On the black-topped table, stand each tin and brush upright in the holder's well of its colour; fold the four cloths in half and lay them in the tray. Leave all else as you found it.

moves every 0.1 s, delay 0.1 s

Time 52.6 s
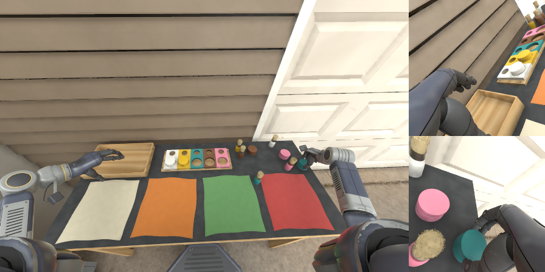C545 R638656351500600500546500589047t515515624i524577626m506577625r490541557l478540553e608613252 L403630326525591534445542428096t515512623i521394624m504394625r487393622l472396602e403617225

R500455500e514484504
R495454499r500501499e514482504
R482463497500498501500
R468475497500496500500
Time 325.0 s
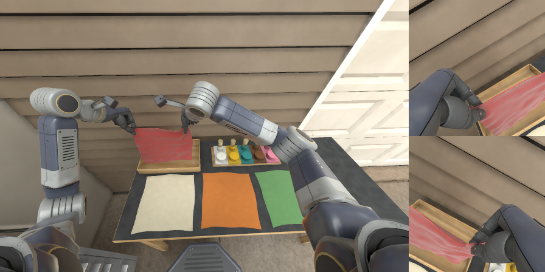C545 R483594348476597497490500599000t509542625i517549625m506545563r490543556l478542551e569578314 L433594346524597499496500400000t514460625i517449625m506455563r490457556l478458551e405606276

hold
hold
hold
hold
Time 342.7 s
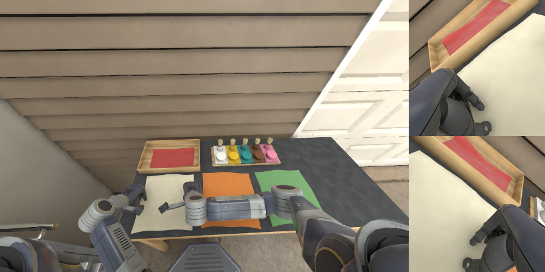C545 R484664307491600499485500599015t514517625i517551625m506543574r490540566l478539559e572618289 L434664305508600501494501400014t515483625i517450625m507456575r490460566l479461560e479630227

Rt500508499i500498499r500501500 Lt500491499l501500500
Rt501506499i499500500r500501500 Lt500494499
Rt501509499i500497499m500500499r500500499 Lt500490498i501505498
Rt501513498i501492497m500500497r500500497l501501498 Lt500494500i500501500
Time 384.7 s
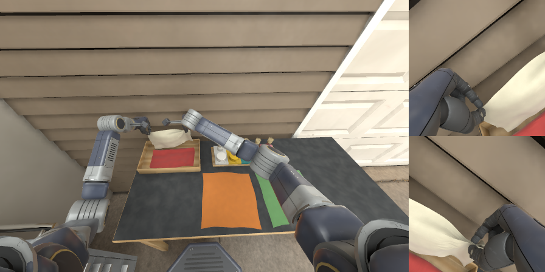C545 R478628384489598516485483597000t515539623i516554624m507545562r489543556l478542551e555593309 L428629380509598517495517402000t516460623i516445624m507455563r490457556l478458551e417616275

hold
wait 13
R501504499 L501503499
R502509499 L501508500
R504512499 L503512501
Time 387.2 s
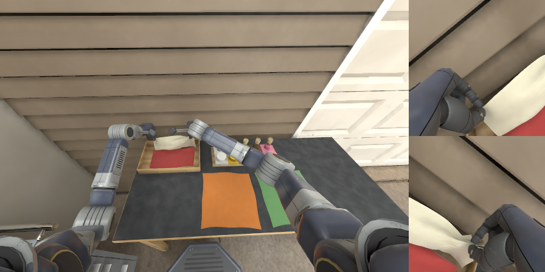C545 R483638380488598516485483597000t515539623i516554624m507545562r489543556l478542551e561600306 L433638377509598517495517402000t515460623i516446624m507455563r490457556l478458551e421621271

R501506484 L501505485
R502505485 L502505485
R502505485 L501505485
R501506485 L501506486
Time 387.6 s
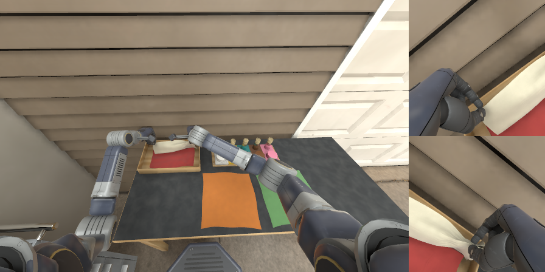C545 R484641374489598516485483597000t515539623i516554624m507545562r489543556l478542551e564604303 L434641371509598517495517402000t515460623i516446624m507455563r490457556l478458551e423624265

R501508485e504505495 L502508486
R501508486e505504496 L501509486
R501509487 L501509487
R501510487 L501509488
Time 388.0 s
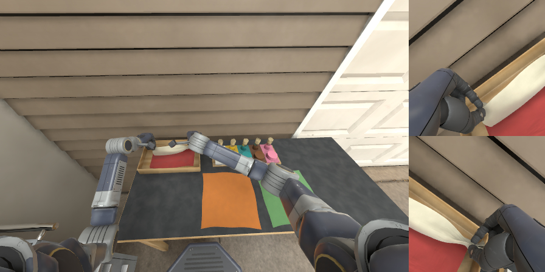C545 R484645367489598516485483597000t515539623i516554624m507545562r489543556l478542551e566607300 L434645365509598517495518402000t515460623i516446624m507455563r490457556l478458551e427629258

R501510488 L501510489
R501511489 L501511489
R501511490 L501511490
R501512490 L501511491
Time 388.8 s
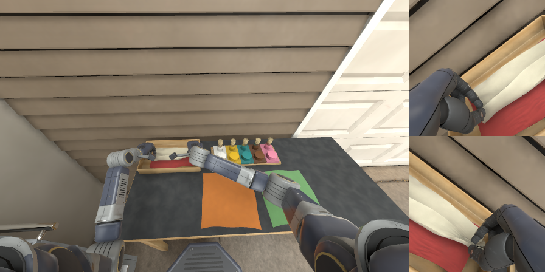C545 R484654360489598516485483597000t515539623i516554624m507545562r489543556l478542551e567613295 L434654358509598517494517402000t515460623i516446624m507455563r490457556l478458551e433632250

hold
hold
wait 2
R501501496 L500501497
R501503494 L500503494
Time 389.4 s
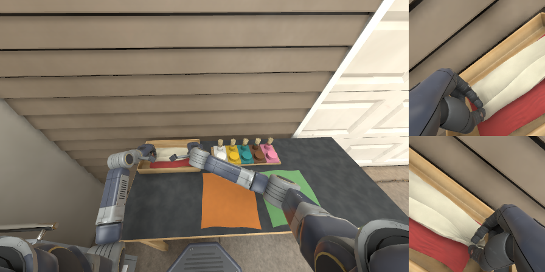C545 R484655359489598515485483597000t515539623i516554624m507545562r489543556l478542551e567614294 L434655357509598517495517402000t515460623i516446624m507455563r490457556l478458551e433632249

R501505492 L499504492
R501505492 L499504492
R500505494 L500505494
R500504495 L500504495
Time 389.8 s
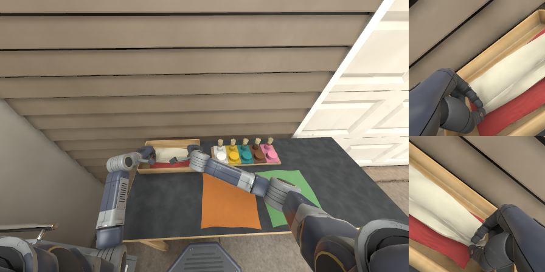C545 R485657357488598515485483597000t515539623i516554624m507545562r489543556l478542551e568615292 L434657355509598517494517402000t515460623i516446624m507455563r490457556l478458551e435633247

hold
L500500498
hold
hold
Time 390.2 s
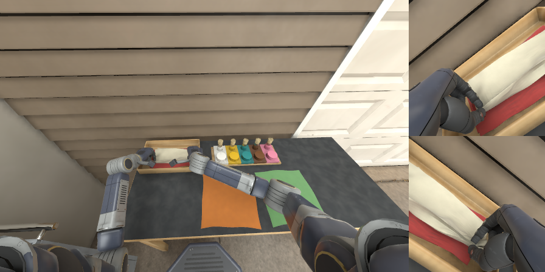C545 R484658356489598516485483597000t515539623i516554624m507545562r489543556l478542551e568616291 L434659354509598517495517402000t515460623i516446624m507455563r490457556l478458551e436634246

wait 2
Rt501507498i501494498m500500501 Lt501493497i501508497m500500501r500500501l500500501
Rt501499500i500502500m500500504r500499504l500499501 Lt500501500i500499500m500502503r500501502
Rt500490501i499511501m500499509r501496506l500499504 Lt500511501i499490501m500501506r500501505l501502504
Rt500487502i499513502m500499507r500498505l501498505 Lt500514502i499486502m499501510r500502505l501503507
Rt500488502i499511502 Lt500513501i499488501r500501504
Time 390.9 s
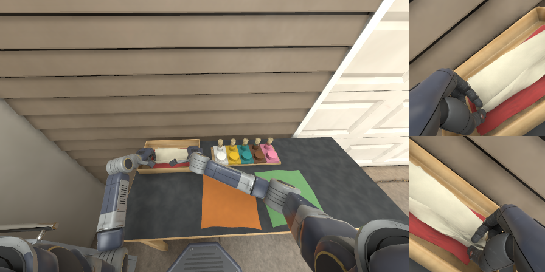C545 R484658356489598515485483597003t515534623i516560624m507544569r490540561l478541553e568616291 L434659354509598517495517402001t515465623i516441624m507457567r490458559l478459553e436634246

Rt500494501i499505501m499500502r500500502
Rm499500502r500500502l500500502 Lr500500502l500500502
Rm500500502r500500502 Lr500500502
Rm500500502r500500502l500500502 Lr500500502
Rm500500502r500500502l500500502 Lr500500502
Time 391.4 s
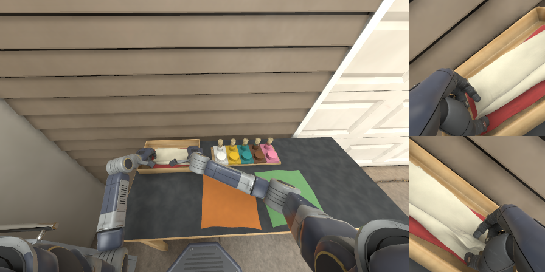C545 R484658356489598515485483597016t515525625i515568626m506544572r490540564l478540557e568616291 L434659354509598517495517402016t515475624i515432625m506457574r490459564l478461559e436634246

Rr500500502
R501499498499500500500 L501499498498500501500r500501501
R501499497498500500500l501499501 Lr500501501
R500499497497500500500 L501499498498500500500
R500499498497500499500 L501499497497500500500
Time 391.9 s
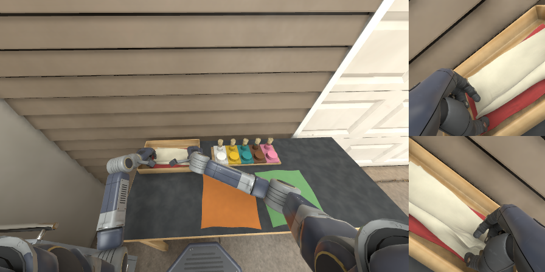C545 R484658355489598514485484598016t515525625i515568626m506543574r490540566l478539559e568616291 L434659353508599515494515401016t515475624i515432625m506457574r490460565l478461559e436634246

R501499498
R501497498498500500500e501495505 L500496498497500500500e492497504
R501493498496500500500 L500492498496500500500e488496508
R501489499495500499500 L500489498495500500500
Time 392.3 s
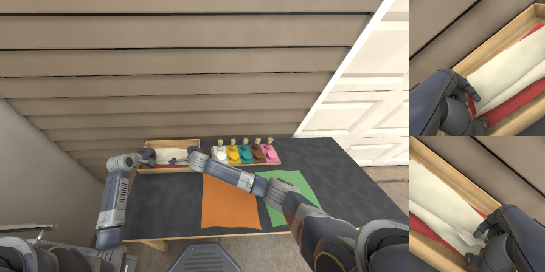C545 R484658354489599510485488598016t515525625i515568626m506543574r490540566l479539560e568615293 L434658352509599511494511401016t515475624i515432625m506457574r490460566l478461559e434633247

R500487497495500499500 L501487497495500500500
R500484497495500499500 L501484497495500501500
R500481497495500499500 L501481497495500501500
R501480497496499500500 L501480497496500500500
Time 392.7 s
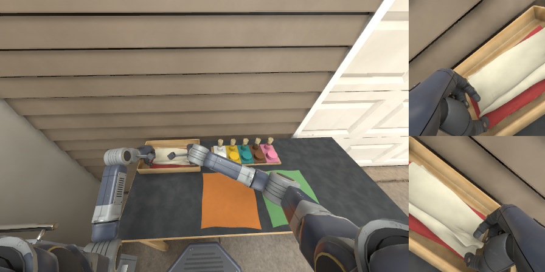C545 R485653353491600502485496599016t515525625i515568626m506543574r490540566l479539560e567612296 L434653351508600503494504400016t515475624i515432625m506457574r490460566l478461559e430631252

R502480496498500500500 L502480496
R502481497 L502481495
R501483497 L502483495
R501486497e501493506 L501486496
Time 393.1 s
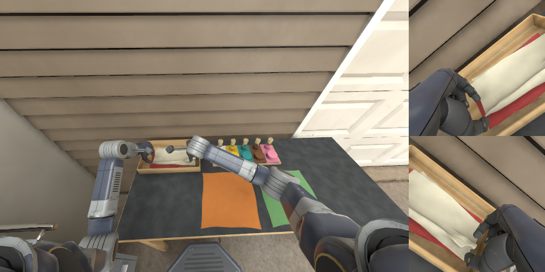C545 R485644352491600499485500599016t515525625i515568626m506543574r490540566l479539560e566609299 L434644350508600500494500400016t515475624i515432625m506457574r490460566l478461559e427629255

R501488497 L501488497
R502492498 L501492498
hold
hold
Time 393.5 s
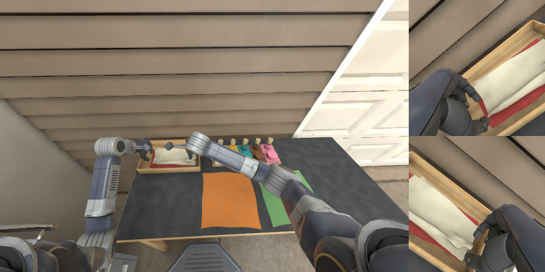C545 R485639351491600499485500599016t515525625i515568626m506543574r490540566l479539560e567607300 L435639349508600500494500400016t515475624i515432625m506457574r490460566l478461559e425628257

hold
R505499494t500493500i500507500 L505499493t500510500i500490500
R510500487t500486500i500514500 L511500487t500514500i500486500
R516501480 L516500481
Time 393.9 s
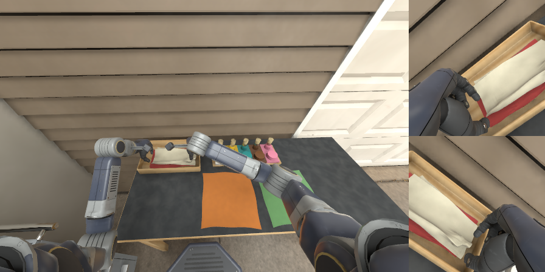C545 R487639350491600499485500599021t515522625i515572626m506544574r490540566l479539560e568607300 L436639347508600500494500400023t515480624i516427625m506457574r490460566l478461559e426629256

R521501476 L520500477
R525502472e522512481 L525501473
R528503470 L528503471
R531503471t500499500 L531504472
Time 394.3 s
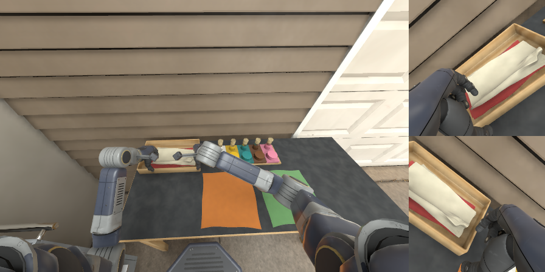C545 R496640339491600499485499599037t515511625i515582626m506544574r490540566l479539560e575612293 L445640337508600500494501400037t515489624i515418625m506457574r490460566l478461559e433633249

R533504473 L534504474499501500500
R536506477499500499500e526510466 L536505478
R537507480498501499500e527507464 L537507481499501500500
R538508482e526505461 L538507483499502500500
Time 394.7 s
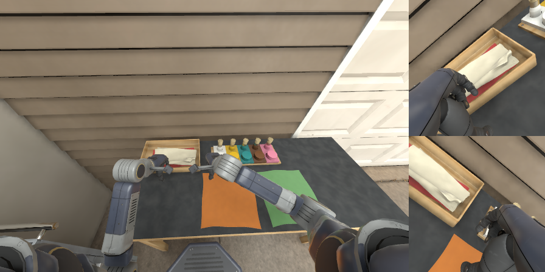C545 R511642329491600499485500599037t515511625i515582626m506544574r490540566l479539560e587619279 L460642327508600499494500400037t515489624i515418625m506457574r490460566l478461559e444635240

R539508483499501499500e527501460 L538507484
R539507483e528496461 L538508485499501500500
R539507483499501500500e529489462 L538508485
R539508484499502500500e530484462 L538508485500501500500
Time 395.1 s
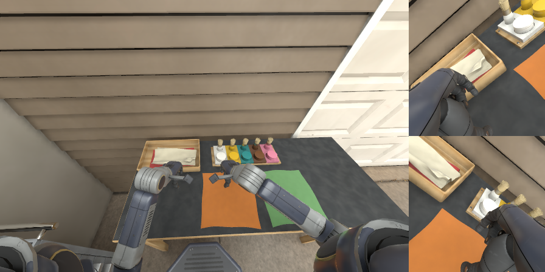C545 R527645322491600498486501599037t515511625i515582626m506544574r490540566l479539560e599619261 L477646321508600498492498400037t515489624i515418625m506457574r490460566l478461559e449635234

R539508484 L538507484500502500500
R539507483499501499500 L538507484
R538508483 L537509485499501500500
R535512484499501500500e522469465 L535512486499501500500
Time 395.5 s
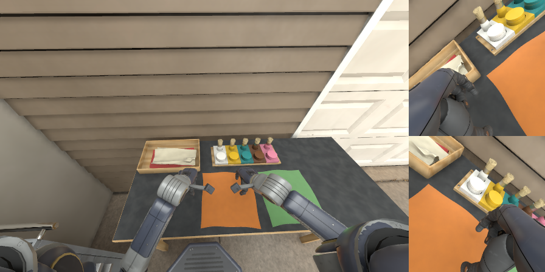C545 R546650314491600497489502599037t515511625i515582626m506544574r490540566l479539560e614608239 L496650314507600497490498401037t515489624i515418625m506457574r490460566l478461559e448636234

R531515486499502500500e522464476 L531516488
R523520490e517469489 L521520491500501499500
R513522494e510481498 L512522495
R506519497e505491502 L506519497
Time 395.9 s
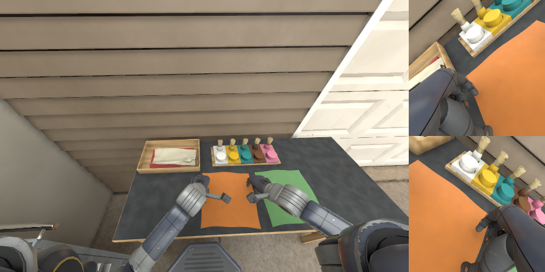C545 R556657310491600496490503599037t515511625i515582626m506544574r490540566l479539560e620597232 L505657310508600496489497401037t515489624i515418625m506457574r490460566l478461559e447636234

R503514498e503495504 L502514498
R501507499e501498503 L500507498
Re500500501
hold
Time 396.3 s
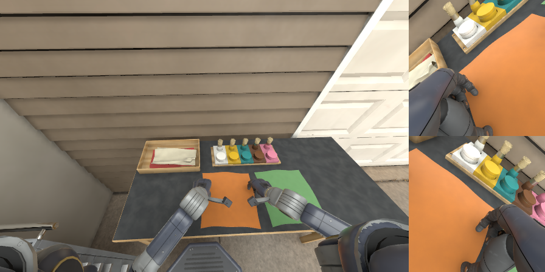C545 R558662310491600496490503599037t515511625i515582626m506544574r490540566l479539560e622594233 L507662310508600496489497401037t515489624i515418625m506457574r490460566l478461559e449635230

hold
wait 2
R498499499 L497499500
hold
L498500500
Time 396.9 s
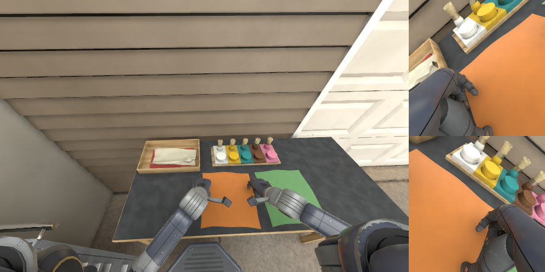C545 R558662310491600496490503599037t515511625i515582626m506544574r490540566l479539560e622594233 L506662310508600496489497401037t515489624i515418625m506457574r490460566l478461559e449635229

hold
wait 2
R499502499 L500501499
R499505498 L500503499
R499506497 L500503499
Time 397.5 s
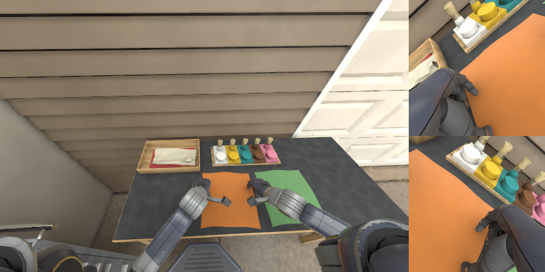C545 R557663310491600496490503599037t515511625i515582626m506544574r490540566l479539560e622595233 L506663310508600496488497401037t515489624i515418625m506457574r490460566l478461559e449635229

R499505498 L500502499
R499504499 L499501499
R499505499 L499501499
R499504498 L500502500
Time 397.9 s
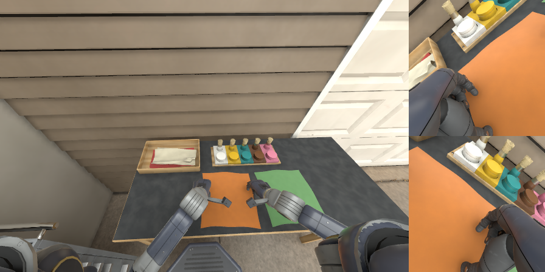C545 R557664310491600497490502600037t515511625i515582626m506544574r490540566l479539560e621596232 L506664310508600496488497401037t515489624i515418625m506457574r490460566l478461559e450635229

Ri501501500 L500503500i499500500
Ri501501500
hold
L499503499i500498501
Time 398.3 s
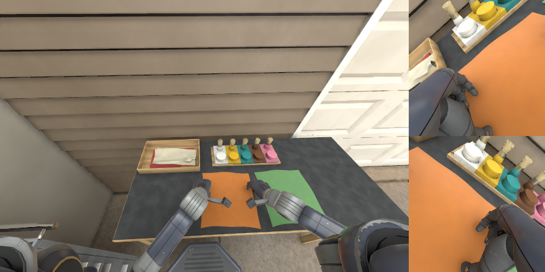C545 R557664310491600498490501600037t515511625i515583625m506544574r490540566l479539560e621596232 L507664310508600497488498401037t515489624i515418625m506457574r490460566l478461559e450635229

hold
hold
L499504499
hold
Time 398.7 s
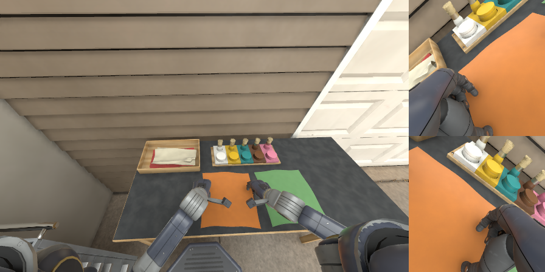C545 R557664310491600498490501600037t515511625i515583625m506544574r490540566l479539560e621596232 L507664311508600498488499401037t515489624i515418626m506457574r490460566l478461559e450635228

Li500497500
hold
L499503499
Li500497500
Rt500499499i501500500
Rt500502499i501497500 Lt500496501i500501500
Rt500504500i500495500 Lt500494501i500504500
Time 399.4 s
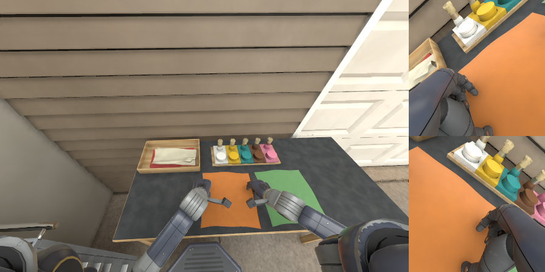C545 R557664310491600498490502600037t515511624i515583625m506544574r490540566l479539560e621596232 L507664310508600498489499401037t515489624i515418626m506457574r490460566l478461559e450635228

Rt500505500i500494500 Lt500495500i500505500
Rt500505501 Lt500496500i500505500
Lt500496500i500505500
Rt500504500 L499504498
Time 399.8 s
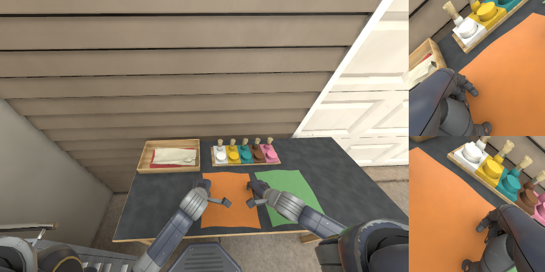C545 R557664310491600498490501600034t515514624i514582625m506544574r490540566l479539560e621596232 L507664310508600498488499401030t515483625i515419626m506457574r490460566l478461559e450635228

Ri501499501 Lt500496500i500505500
Rt500504500 Lt500495500
R500505499t500504500i501499500
R499505499t500504500i501500500 Lt500495500i500500499
R499504499 Lt500495500
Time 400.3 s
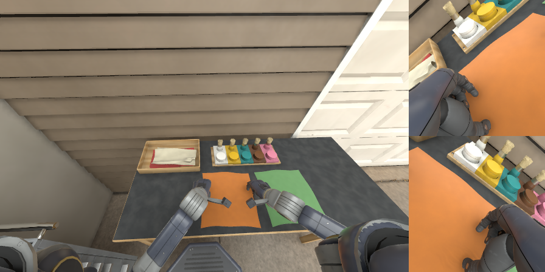C545 R557664310491600498490502600032t515517625i514583625m506544574r490540566l479539560e621596232 L507664311508600498488499401026t515479625i515419625m506457574r490460566l478461559e450635228

Rt500504500 Lt500495500
Rt500504500 Lt500495499i500501500
Rt500505500 Lt500494500
R499505499 Li500501501
Lt500496499i500504501
Rt500505499 Lt501486496i501515499m501500498r500500498l501500499
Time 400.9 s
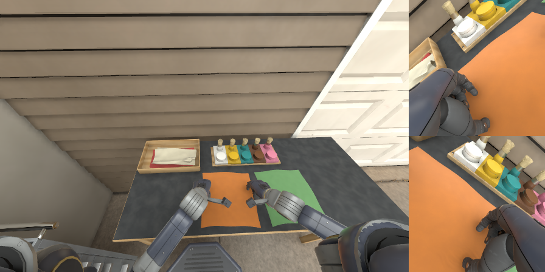C545 R557664310491600497491502600031t515518625i514583625m506544574r490540566l479539560e621596233 L507664310508600497488498401024t515476625i515417625m506457574r490460566l478461559e450635229

R499504500i501499500 Lt501477493i502524496m501500497r500500497l501500497
Rt500501499 Lt502478493i503526495m500500497
Rt501509499i502490500m500500499r500500499l500500499 Lt501484495i502522495m500500497r500500497l501500497
R499505499t501518496i502482498m500500497r500500497l500500497 Lt499514505i499495502m500500503r500500503l500500503
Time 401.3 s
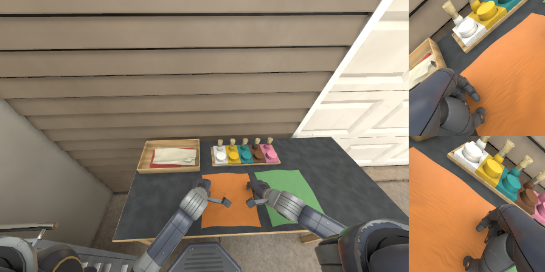C545 R557664310491600497490502600029t515519624i514583625m506544574r490540566l479539560e621596232 L506664310508600497489498401000t516456620i516436623m507457571r490460563l479461557e450635228

Rt502525494i503475496l501500497 L499503498t499509504i499498502r500500503l500500503
Rt502521494i503474495m500500497r500500497 L499504499t500499500i501508499m500499500r500499500l500499500
Rt501513496i502478495m500500497r500500497l501501497 Lt501483493i502517494m500500497r500500497l501500497
Rt498486505i498508502m500500503r500500503l500500503 Lt501482493i502517494r500500497l501500497
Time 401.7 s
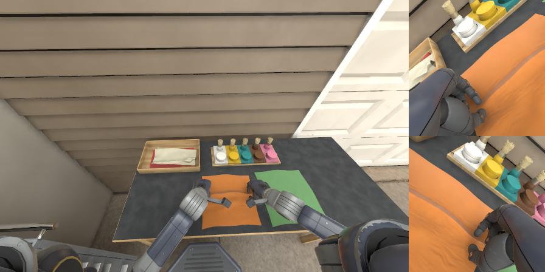C545 R557665310491600498490501600000t517542619i516566623m506544571r490540563l479539557e621596232 L507664310508600497489498401000t516462623i516439623m507457573r490460565l479461559e450635228

R499498500501500500500t498487506i498514504 L499499499500500500500i502514495m500500497r500500497l500500498
Rt498490505 Lm500500497r500500497l500500498
Rt499499502 Lt501489495i502512495m500500497l500500498
Rt500502501 Lt502488495i502513495m500500497r500500497l500499498
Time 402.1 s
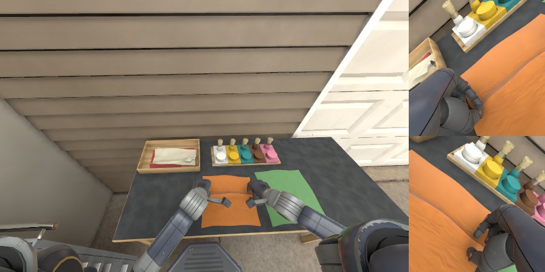C545 R557664310491600498490501600007t515534623i515569625m506543574r490540566l479539560e621596232 L507664310508600497489498401000t516454620i517445622m507457568r490460561l479461555e450635228

Rt500503501 Lt502487495m500500497l500499498
Rt500504500 Lm500500497r500499498l500499498
Rt500505500 Lt502486494i503515494m500499498
Rt500506500 Lm500499498r499499499l500499499
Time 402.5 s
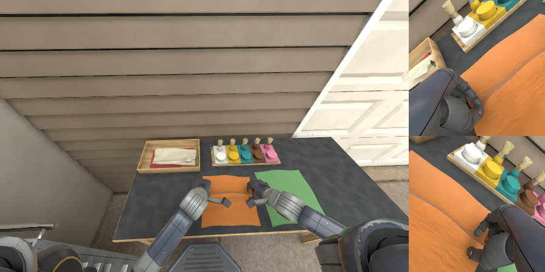C545 R557664310491600498490501600008t515536625i515573625m506544574r490540566l479539560e621596232 L507664310508600497488498401000t516454621i516445623m507457565r490460558l479460552e450635228

Rt500505498i500495499 Lt502486494r499499499l500499499
R500503500t501514495i501485497m500500498r500500498l500501498 Lt502485494i502516493m500499499
Rt502522491i502479495m500500497r500500497l501500497 Lr500499499
Rt502521492i502484496m500500497l501500497 Lr500498499
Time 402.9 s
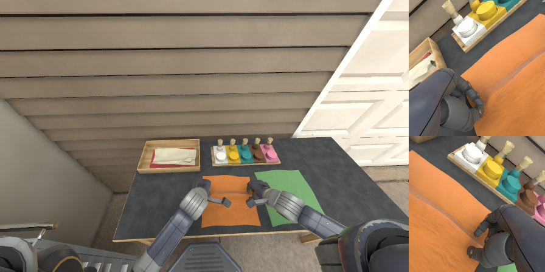C545 R557664310491600498490501600003t515537625i515568624m506544573r490540566l479539559e621596232 L507664311508600497489498401000t516454621i519445623m507455563r490459557l478459551e450635228

R499501500500500500500t501511496i501492498m500500497r500500497l501500497
R500502500m500500497r500500497
Rm500500497r500500497l500500498 Lt502485493
Ri501492498m500500497r500500497l500500498
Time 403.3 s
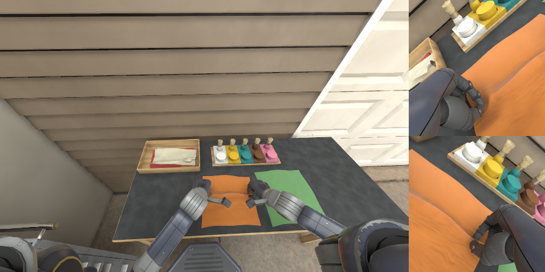C545 R557665310491600498490501600000t515546622i516561623m506544569r490540562l479539556e621596232 L507664310508600497488498401000t516453622i521445624m507455563r490457556l478458551e450635228

Rm500500497l500500498 Li499517492
Rm500500497r500501497l500501498
R500503500t501511496m500500497l500501498
hold
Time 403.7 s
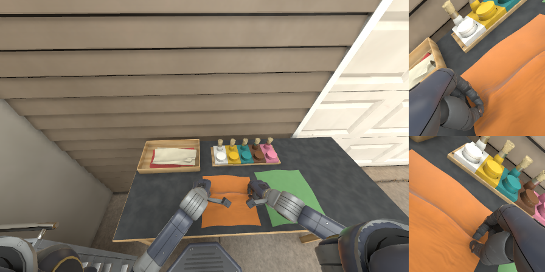C545 R557665310491600498490501600000t515546622i516560624m506544566r490540559l479540553e621596232 L507664310508600497488498401000t515454622i517445624m507455563r490457556l478458551e450635228

Rm500501498r500501499l500501499 Lt500507503i499494502m500501503r500501502l500501502
Ri501491497l500501499 L499498500t500503503i500499502m499502512r500503510l501502509
Rr499501499 L499496500
Rr499501499l500501499 L500497500t500497501i500502501
